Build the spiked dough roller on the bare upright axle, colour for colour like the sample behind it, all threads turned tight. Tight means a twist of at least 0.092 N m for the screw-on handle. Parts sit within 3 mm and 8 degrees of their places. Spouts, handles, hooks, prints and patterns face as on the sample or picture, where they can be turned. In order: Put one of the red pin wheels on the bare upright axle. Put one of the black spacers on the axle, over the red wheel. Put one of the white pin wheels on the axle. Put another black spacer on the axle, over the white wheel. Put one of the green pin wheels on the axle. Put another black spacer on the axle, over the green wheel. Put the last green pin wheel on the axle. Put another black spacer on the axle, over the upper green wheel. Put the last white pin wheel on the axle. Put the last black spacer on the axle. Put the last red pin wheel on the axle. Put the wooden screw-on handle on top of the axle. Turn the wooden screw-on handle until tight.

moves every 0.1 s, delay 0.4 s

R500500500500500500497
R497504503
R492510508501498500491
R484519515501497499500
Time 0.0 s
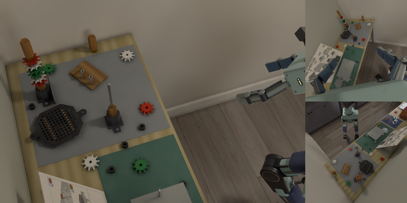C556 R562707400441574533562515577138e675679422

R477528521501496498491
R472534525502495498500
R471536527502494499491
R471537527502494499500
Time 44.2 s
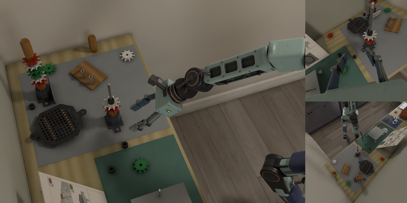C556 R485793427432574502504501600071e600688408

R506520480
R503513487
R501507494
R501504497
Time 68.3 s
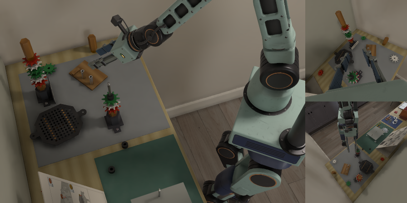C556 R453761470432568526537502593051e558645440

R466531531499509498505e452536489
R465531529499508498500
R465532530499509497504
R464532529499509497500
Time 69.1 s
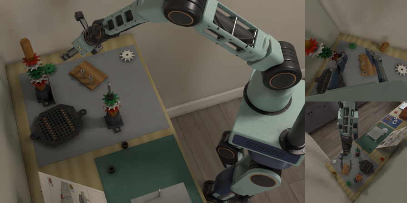C556 R423787499447577537559502581070e518674437

R466534511
R476525506
R485517501500500501500
R492509500
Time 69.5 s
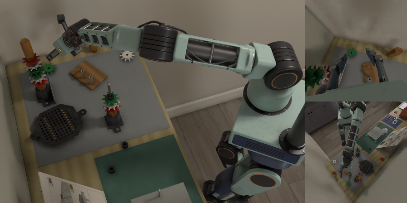C556 R407801509454579540567501574074e502703431

R496505500
hold
R499500500
hold
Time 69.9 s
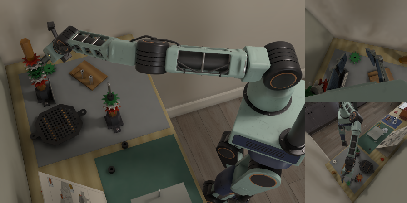C556 R398811511455579540567501574074e498723437

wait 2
R496508498
R493516496500500501500
R494523496
R496523497
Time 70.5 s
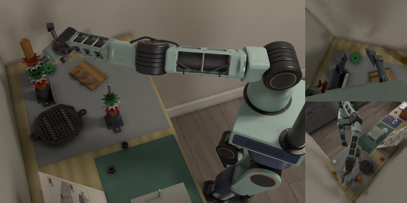C556 R397812512454579541567501574074e498725438

R498519499
R499512500
R500505500
hold
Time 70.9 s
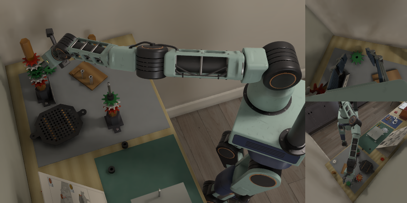C556 R395818510454579541567502574074e498731439

R500500500500499500500
R500500500500499500482
hold
hold
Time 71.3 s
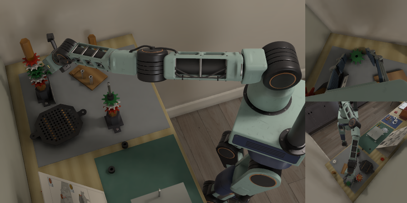C556 R395823510453579541567502574074e498736440

hold
hold
hold
hold
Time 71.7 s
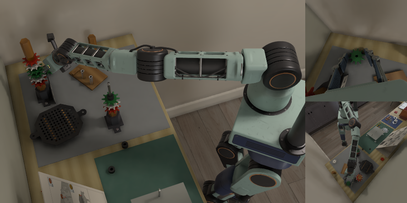C556 R395823510453579540567502574062e498736440

hold
R502492502
R504482505
R507468507
R511460506
R517456497500497500500
R524461485500494499500
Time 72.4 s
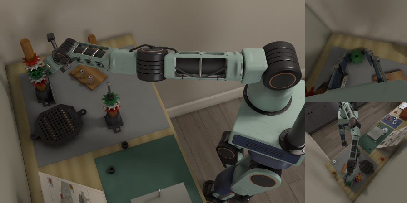C556 R395822511453578540567502574061e498735440

R529465476500492499500e518431489
R531468472499492499500
R532470470499492499500
R533472469499492499500
